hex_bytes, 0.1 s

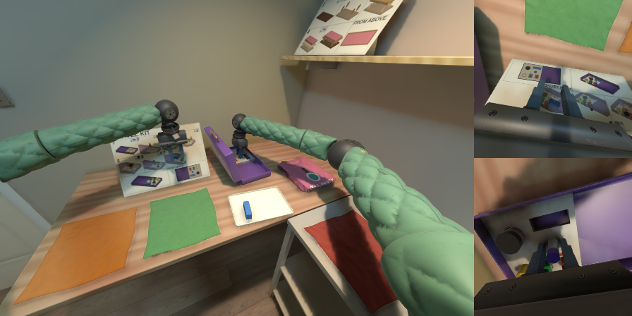R 17 504 814, 0 100 0, 42 0 -91, 29. L -271 389 609, 0 100 0, -95 0 -32, 32. Base. Camera 541, 0 54 84, 100 0 0

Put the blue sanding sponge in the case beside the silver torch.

7F87FC7507FD801883BC1800800800800800800B4A800800800
